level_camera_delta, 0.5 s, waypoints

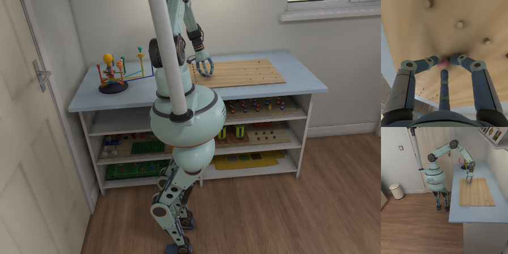R 67 726 1704, 28 95 -12, 0 12 99, 28, tips 0 -22 146, 19 11 147, -19 11 147. Base. Camera 1536, -3 54 84, 100 5 0

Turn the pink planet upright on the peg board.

R501503500500500500491t500504500i496498500m505497500 B500500500
